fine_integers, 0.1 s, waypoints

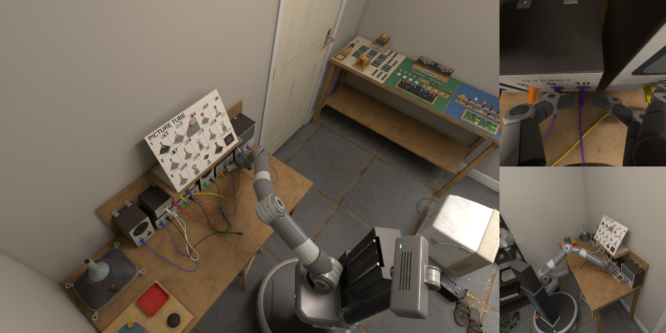R 556 -620 45, 55 -30 -78, -59 -80 -10, 25, tips 0 -25 157, 30 126 156, 0 24 159, -30 125 157. Camera 449 423 1460, 0 -59 -81, -99 -10 7
55557,-62025,4529,27029,-9398,9916,2530,0,-2465,15747,3034,12558,15607,0,2396,15933,-3034,12492,15662

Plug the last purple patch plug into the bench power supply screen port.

55219,-61807,5211,27106,-9286,9941,2147,0,-2371,15774,3034,11957,16095,0,2183,15980,-3034,12503,15644
